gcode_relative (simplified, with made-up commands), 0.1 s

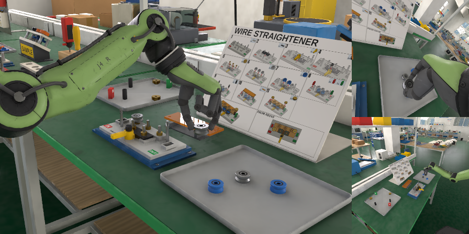R 565 -461 123, -2 -5 -100, 59 -80 3, 15, tips 15 25 124, 15 66 125, 7 44 63, -11 43 56. Base. Camera -50 -900 423, 72 60 -35, 64 -77 1

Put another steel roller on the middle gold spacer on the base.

G91 G1 X5.4 Y20.7 Z-0.3 A0.4 B-0.1 C3.6 S0.1
